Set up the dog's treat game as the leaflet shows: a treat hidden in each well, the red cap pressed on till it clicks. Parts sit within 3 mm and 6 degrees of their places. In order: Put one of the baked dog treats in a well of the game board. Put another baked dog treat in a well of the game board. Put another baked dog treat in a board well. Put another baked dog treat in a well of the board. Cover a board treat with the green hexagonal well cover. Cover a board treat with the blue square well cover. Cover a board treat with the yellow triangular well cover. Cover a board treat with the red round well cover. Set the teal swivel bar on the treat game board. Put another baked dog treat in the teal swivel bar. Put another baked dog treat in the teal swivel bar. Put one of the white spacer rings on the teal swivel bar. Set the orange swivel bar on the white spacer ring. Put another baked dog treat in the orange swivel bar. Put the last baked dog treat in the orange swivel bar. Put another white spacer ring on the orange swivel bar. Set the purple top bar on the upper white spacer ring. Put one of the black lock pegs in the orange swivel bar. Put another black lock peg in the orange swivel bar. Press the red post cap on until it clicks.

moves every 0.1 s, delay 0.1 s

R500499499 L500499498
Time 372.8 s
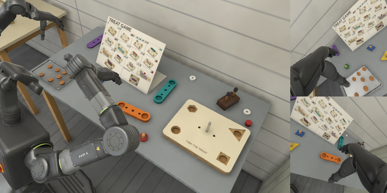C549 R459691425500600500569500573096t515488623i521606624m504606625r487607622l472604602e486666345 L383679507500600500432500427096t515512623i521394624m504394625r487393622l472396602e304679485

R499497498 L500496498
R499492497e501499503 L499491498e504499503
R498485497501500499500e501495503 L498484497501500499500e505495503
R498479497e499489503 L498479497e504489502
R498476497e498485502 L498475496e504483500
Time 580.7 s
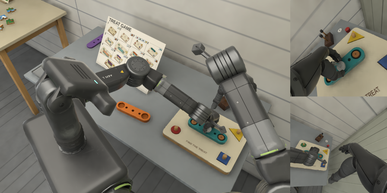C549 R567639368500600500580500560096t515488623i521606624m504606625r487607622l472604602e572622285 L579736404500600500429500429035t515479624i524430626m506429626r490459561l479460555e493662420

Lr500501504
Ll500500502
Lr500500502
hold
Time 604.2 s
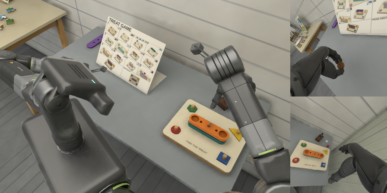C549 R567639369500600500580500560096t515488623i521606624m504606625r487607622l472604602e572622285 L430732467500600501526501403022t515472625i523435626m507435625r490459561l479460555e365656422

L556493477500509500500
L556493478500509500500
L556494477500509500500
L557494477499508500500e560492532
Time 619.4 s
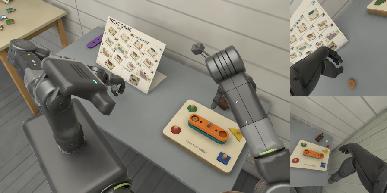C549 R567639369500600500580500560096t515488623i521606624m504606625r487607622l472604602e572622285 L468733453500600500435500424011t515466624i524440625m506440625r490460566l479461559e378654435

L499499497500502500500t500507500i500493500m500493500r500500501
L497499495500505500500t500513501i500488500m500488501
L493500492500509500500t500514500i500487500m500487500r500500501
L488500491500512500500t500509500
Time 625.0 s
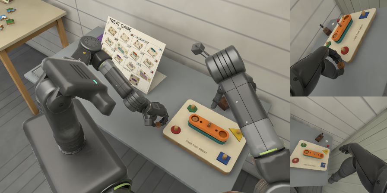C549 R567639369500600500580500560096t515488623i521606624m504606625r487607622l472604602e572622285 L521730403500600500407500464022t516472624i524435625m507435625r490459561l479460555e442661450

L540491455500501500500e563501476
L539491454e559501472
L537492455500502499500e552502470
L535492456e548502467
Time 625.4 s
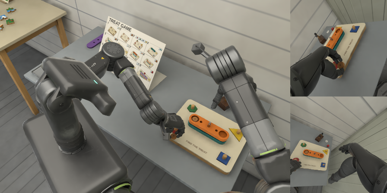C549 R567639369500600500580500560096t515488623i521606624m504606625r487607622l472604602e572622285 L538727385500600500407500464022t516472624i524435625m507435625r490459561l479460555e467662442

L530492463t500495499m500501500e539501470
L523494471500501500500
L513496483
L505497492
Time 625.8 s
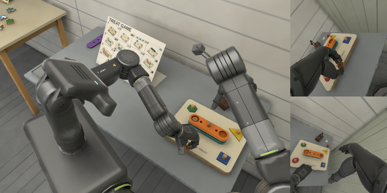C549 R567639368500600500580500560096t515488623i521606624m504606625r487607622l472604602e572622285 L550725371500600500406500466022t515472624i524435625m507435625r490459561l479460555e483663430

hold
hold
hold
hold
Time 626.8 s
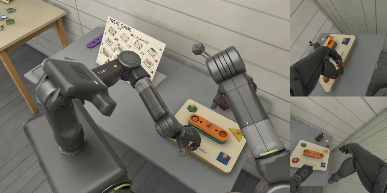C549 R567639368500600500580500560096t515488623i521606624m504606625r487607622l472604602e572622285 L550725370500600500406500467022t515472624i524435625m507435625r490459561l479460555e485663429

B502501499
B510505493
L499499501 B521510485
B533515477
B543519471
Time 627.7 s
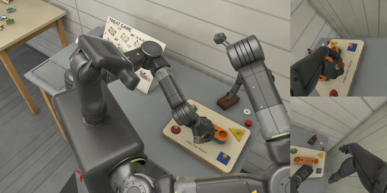C549 R586639379500600500587500550096t515488623i521606624m504606625r487607622l472604602e580622295 L568725383500600500403500478022t515472624i524435625m507435625r490459561l479460555e511663448

B554524462
B547521467
B539517473
B529513480
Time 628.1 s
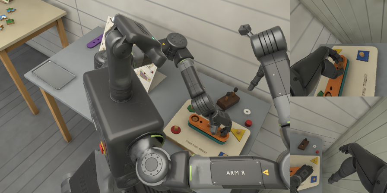C549 R604639386500600500592500540096t515488623i521606624m504606625r487607622l472604602e589622303 L587725392500600500401500489022t515472624i524435625m507435625r490459561l479460555e536663463

B517508488
hold
hold
hold
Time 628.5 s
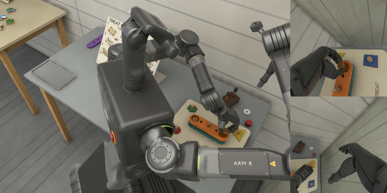C549 R611639388500600500593500536096t515488623i521606624m504606625r487607622l472604602e592622306 L594725394500600500400500493022t515472624i524435625m507435625r490459561l479460555e547663468

hold
hold
hold
hold
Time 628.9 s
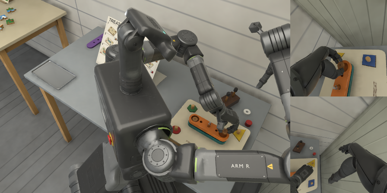C549 R610639387500600500593500537096t515488623i521606624m504606625r487607622l472604602e592622306 L594725394500600500400500493022t515472624i524435625m507435625r490459561l479460555e546663468

L498498500
hold
hold
hold
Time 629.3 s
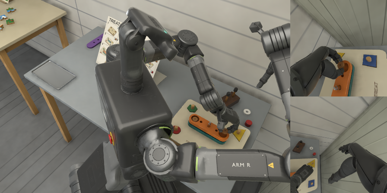C549 R610639387500600500593500537096t515488623i521606624m504606625r487607622l472604602e592622306 L594725394500600500400500493022t515472624i524435625m507435625r490459561l479460555e546663468

L498505500
L497510500
L496512500
L497509500
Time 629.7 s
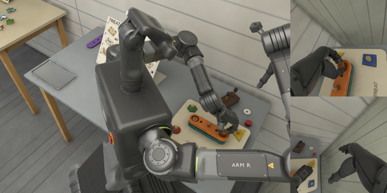C549 R610639387500600500593500537096t515488623i521606624m504606625r487607622l472604602e592622306 L593727394500600500400500493022t515472624i524435625m507435625r490459561l479460555e546664468

L498505500
hold
hold
hold
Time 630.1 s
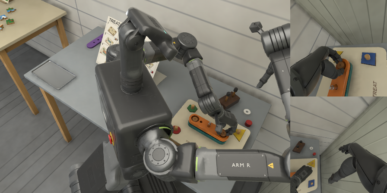C549 R610639387500600500593500537096t515488623i521606624m504606625r487607622l472604602e592622306 L593729394500600500400500493022t515472624i524435625m507435625r490459561l479460555e546666467

Lt500497500i499501500
Lt500501500i500501500m500501500
Li500499500m500499500
Lt500502500i500498500m500498500
Lt500502500i500497500m500497500
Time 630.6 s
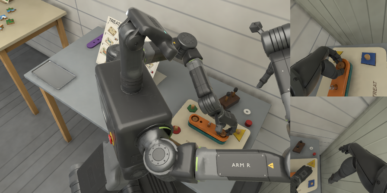C549 R610639387500600500593500537096t515488623i521606624m504606625r487607622l472604602e592622306 L593729394500600500400500493024t515473625i524435626m507435625r490459561l479460555e546666467

Lt500503500i500497500m500496500
Lt500508500i500492500m500492500r500500502l500500502
Lt500508500i500492500m500492500l500501502
Ll501501503
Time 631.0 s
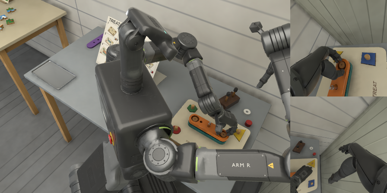C549 R610639387500600500593500537096t515488623i521606624m504606625r487607622l472604602e592622306 L593729394500600500400500493032t515477625i524430626m507430625r490459561l479460555e546666467

Lr500500502l500500502
Ll500500502
Lr499500502
hold
Lr500501501
Lr500501501
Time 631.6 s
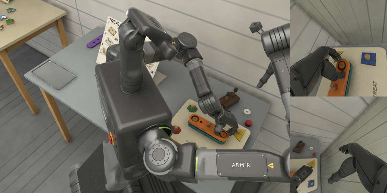C549 R610639387500600500593500537096t515488623i521606624m504606625r487607622l472604602e592622306 L593729394500600500400500493044t515483625i524424626m507424626r490460565l478461559e546666467

hold
Lr500500501
L500498500
L506493501500500498500
L515488501500500496500t500502500i499498500m500498500
L526489502501500494500t500508500i499492500m500492500
L533494502501500492500t500513500i500487500m500487500e504497494
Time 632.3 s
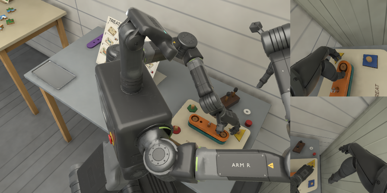C549 R610639387500600500593500537096t515488623i521606624m504606625r487607622l472604602e592622306 L596727394502600500400502493045t515483625i524424626m507423626r490460566l478461559e546665467

L530500502500500493500t500517500i500483500m500483500e504499493
L521502502500500495500t500500499i500500499m499500500
L510502501500500497500t500501500i500500499m500500499
Lt500504500i500497500m500497500
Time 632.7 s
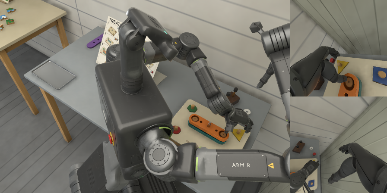C549 R610639387500600500593500537096t515488623i521606624m504606625r487607622l472604602e592622306 L608727395510599501401511493074t515497625i524409626m507409626r490460566l478461559e548665465

Lt500513500i500487500m500487500
Lt500516498i500484499m500483500
L499499501
Li500494499
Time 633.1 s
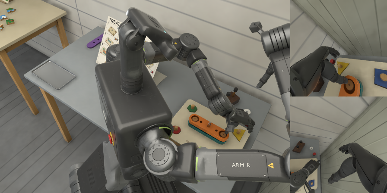C549 R610639387500600500593500537096t515488623i521606624m504606625r487607622l472604602e592622306 L609727395512599501401512493090t515506624i524401625m506401626r490460566l478461559e548665464

hold
Lt500501500i500499500m500499500
hold
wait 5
L499502500
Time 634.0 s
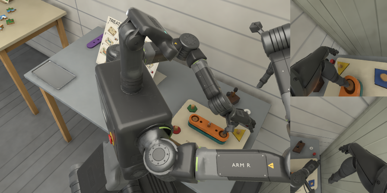C549 R610639387500600500593500537096t515488623i521606624m504606625r487607622l472604602e592622306 L609727395512599501401512493096t515512623i524394624m506394625r490460566l478461559e548665465

L499506500
L499507500
L499504501
L498502501
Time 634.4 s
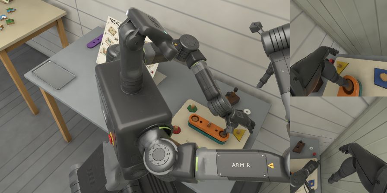C549 R610639387500600500593500537096t515488623i521606624m504606625r487607622l472604602e592622306 L609729395512599501401512493096t515512623i524394624m506394625r490460566l478461559e548666464

L497501502
L496500502
L496499502
hold
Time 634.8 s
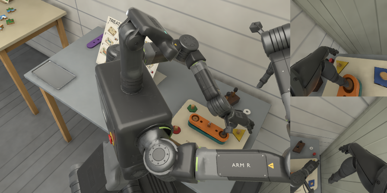C549 R610639387500600500593500537096t515488623i521606624m504606625r487607622l472604602e592622306 L608730395512599501401512493096t515512623i524394624m506394625r490460566l478461559e547667465

L498498501
L499496501
L499492501t501501500
L499487500
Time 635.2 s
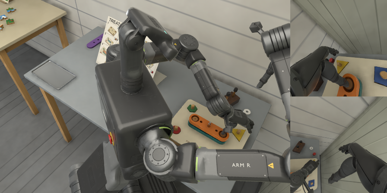C549 R610639387500600500593500537096t515488623i521606624m504606625r487607622l472604602e592622306 L608729396512599501401512493096t515512623i524394624m506394625r490460566l478461559e547667465

L499484500
L499483500t500499500
L499484501
L499490501
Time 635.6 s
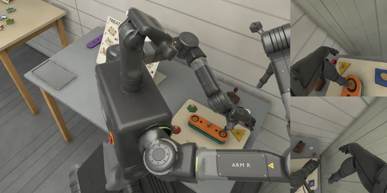C549 R610639387500600500593500537096t515488623i521606624m504606625r487607622l472604602e592622306 L608723395512599501401512493096t516512623i524394624m506394625r490460566l478461559e547664466

hold
hold
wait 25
L506501510t499491502i500504501m500504500e498496504
L514504521500500501500t499485502i500509501m500509500
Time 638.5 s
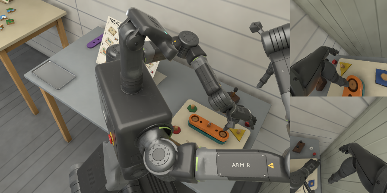C549 R610639387500600500593500537096t515488623i521606624m504606625r487607622l472604602e592622306 L608722396512599501401512493096t516512623i524394624m506394625r490460566l478461559e547663466

L522507533500500502500t500484501i500512501m500512500
L527510540499500503500t500488500i500512500m500512500
L531511545499499503500t500490500i500511500m500512500
L532511547500499504500t500493500i500511500m500512500e495500508
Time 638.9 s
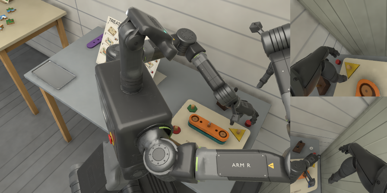C549 R610639387500600500593500537096t515488623i521606624m504606625r487607622l472604602e592622306 L616725407509600501401509493074t515495625i524407626m506406625r490460566l478461559e544663470

L532511547500500504500t500491500i500512500m500512500e497498505
L532511546500500503500t500493500i500501500m500501500e499500501
L531511545500500502500t501480497i499506500m500505499r500500498l501500499e501503498
L528510541500500502500t500499500i500503500m500503500r500501500l501500501
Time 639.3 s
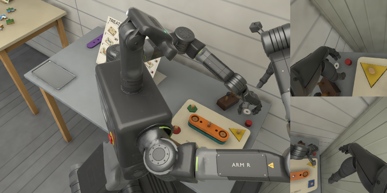C549 R610639387500600500593500536096t515488623i521606624m504606625r487607622l472604602e592622306 L629730426503600500400503492052t515486625i524419626m506419625r490460566l478461559e543663473

L522507533500500502500t501492499i500508499m500508499r500500499l501500500
L516504523t499509501i501501500m500502500r500500501l500500501
L508502511
L502500504500499500500
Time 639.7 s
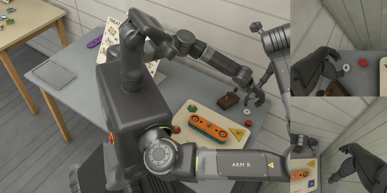C549 R610639387500600500593500537096t515488623i521606624m504606625r487607622l472604602e592622306 L639734440500600500400500492039t516478624i524424625m506424625r490460565l479461559e544665470

L499498500i500499500
hold
hold
L499510500
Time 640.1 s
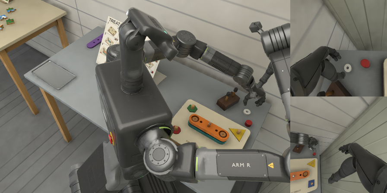C549 R610639387500600500593500537096t515488623i521606624m504606625r487607622l472604602e592622306 L639734441500600500400500491047t515484624i524422625m506422625r490460566l479461560e545665470

L499521500
L499530500
L499530500
L498524500
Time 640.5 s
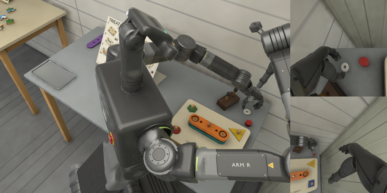C549 R610639387500600500593500537096t515488623i521606624m504606625r487607622l472604602e592622306 L639743441500600500400500491047t515484624i524422625m506422625r490460566l479461560e545669468

L499515500e500507494
L499508500e502503495
L499506500e501502496
hold
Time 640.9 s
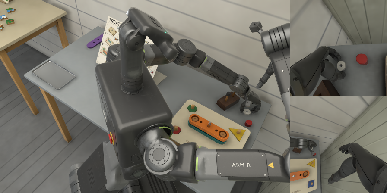C549 R610639387500600500593500537096t515488623i521606624m504606625r487607622l472604602e592622306 L639749441500600500400500491047t515484624i524422625m506422625r490460566l479461560e545673465

L499501500
hold
Lt501499500
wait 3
L498499500t501494500i500506500m500505500
Lt500488500i500511500m500510500
Lt500488500i500512500m500511500
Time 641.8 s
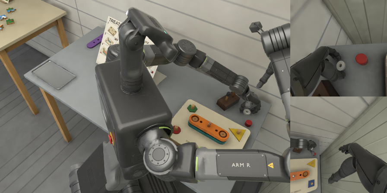C549 R610639387500600500593500537096t515488623i521606624m504606625r487607622l472604602e592622306 L639750441500600500400500491046t515484624i524423625m506423625r490460566l479461560e545674465

L499500501t500492500i500504500
Lt500497499i499501499m500501499r500500499l500500499
Lr500500497l500500498
Lt500494499i500504500m500502500l501500497
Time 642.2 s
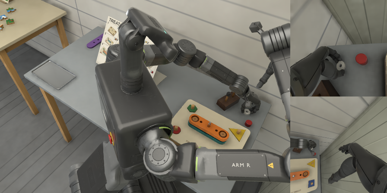C549 R610639387500600500593500537096t515488623i521606624m504606625r487607622l472604602e592622306 L639750441500600500400500491030t515476625i524432625m506432625r490460566l479461560e545673465

Lr500500497
hold
Lm500502499r500499498l500499498
hold
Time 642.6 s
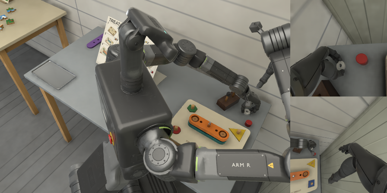C549 R610639387500600500593500537096t515488623i521606624m504606625r487607622l472604602e592622306 L639750441500600500400500491029t515476625i524433626m506432626r490460562l479461556e545673465

L499499500
L498492500
L497484499
L490473495
L479468488
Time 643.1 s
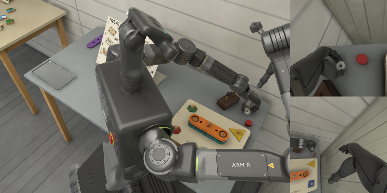C549 R610639387500600500593500537096t515488623i521606624m504606625r487607622l472604602e592622306 L639747441500600500400500491029t515476625i524433626m506431625r490459561l479460555e545672466

L467468481
L460472477e486482524
L456474475e488482520
L454477474e489485517
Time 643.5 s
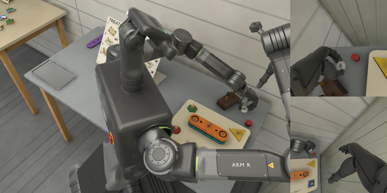C549 R610639387500600500593500537096t515488623i521606624m504606625r487607622l472604602e592622306 L628735434501600500400501491029t515476625i524433626m506431625r490459561l479460555e540665476

L453478473e490488514
L453479473e492489511
L453478472
L452479472
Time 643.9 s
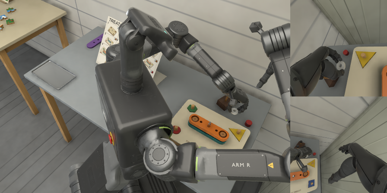C549 R610639387500600500593500537096t515488623i521606624m504606625r487607622l472604602e592622306 L610727423501600500400501491029t515476625i524433626m506431625r490459561l479460555e536660481

L453479473
L453480473e502492499
L455483474e505491496
L458489476e508495491
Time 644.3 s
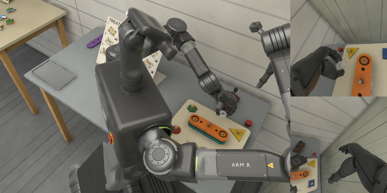C549 R610639387500600500593500537096t515488623i521606624m504606625r487607622l472604602e592622306 L592718412501600500400501491029t515476625i524433626m507431625r490459561l479460555e535657483

L469499482
L480507488
L491507495
hold
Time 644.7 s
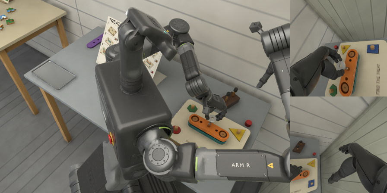C549 R610639387500600500593500537096t515488623i521606624m504606625r487607622l472604602e592622306 L580717405500600500400500491029t515476625i524433626m507431625r490459561l479460555e538657480

hold
hold
hold
L499505500
L499511500
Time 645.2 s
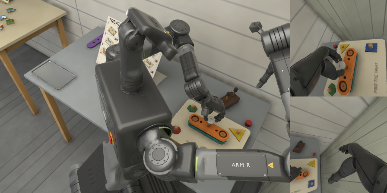C549 R610639387500600500593500537096t515488623i521606624m504606625r487607622l472604602e592622306 L579718404500600500400500491029t515476625i524433626m506431625r490459561l479460555e538658479

L499514500
L499513500
L499513500
L499513500
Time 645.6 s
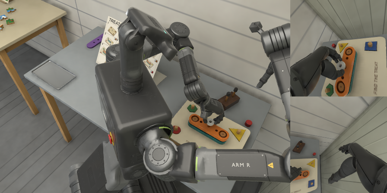C549 R610639387500600500593500537096t515488623i521606624m504606625r487607622l472604602e592622306 L579723404500600500400500491029t515476625i524433626m507431625r490459561l479460555e538661479

L499512500e500505499
L499511500
L498507500
hold
